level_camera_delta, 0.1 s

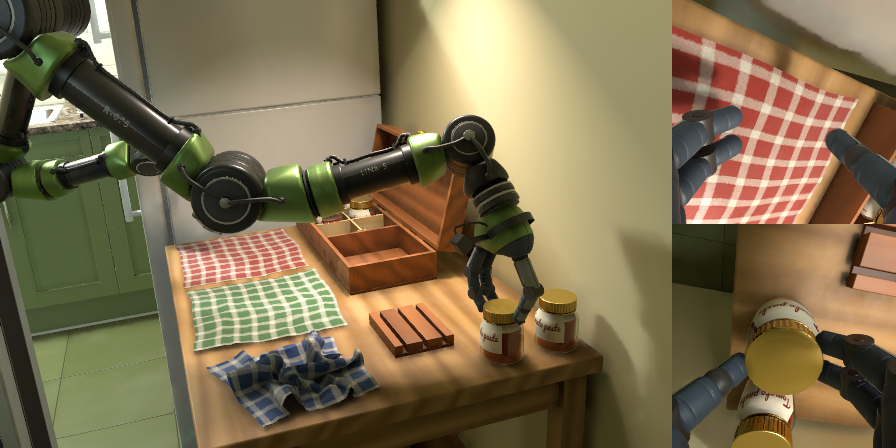R 211 443 870, 0 100 0, -53 0 85, 43, tips 0 -31 144, 12 30 146, -12 28 146. L -270 456 1414, 34 91 23, 75 -41 52, 59, tips 0 39 145, 12 -37 147, -12 -37 147. Base. Camera 522, -2 33 94, 100 7 0

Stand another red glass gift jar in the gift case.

R500490500500500500485t500529489i500475492m500476492 L500500500500500500501t500500500i500500500m500500500 B500500500
